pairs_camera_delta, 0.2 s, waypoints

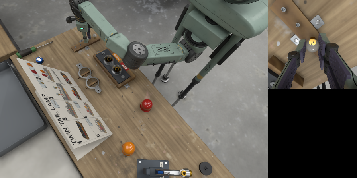R -278 -299 996, -11 42 90, 3 -91 42, 23. Camera 1714, 11 -42 -90

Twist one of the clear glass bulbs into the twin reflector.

position x=+38 y=+0 z=-76 rotation rx=+1.7 ry=-6.1 rz=-13.0 grip=-10
